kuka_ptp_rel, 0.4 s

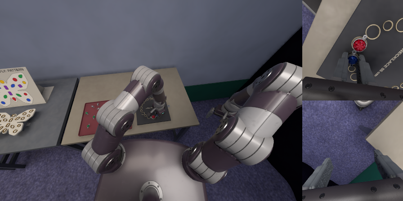R joints 37 18 25 111 0 26 -12, 326 -391 137, 0 1 -100, 43 91 0, 94. L joints -33 44 20 97 0 19 -20, 386 -21 29, -1 1 -100, 80 60 0, 23. Torso joints 745. Base. Camera 12 3 788, 55 4 -83, 7 -100 0

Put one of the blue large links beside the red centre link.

L: PTP_REL {A1 -0.06, A2 -0.01, A3 0.02, A4 0.02, A5 -0.04, A6 -0.02, A7 0.09}
L: GRIP(37.9)
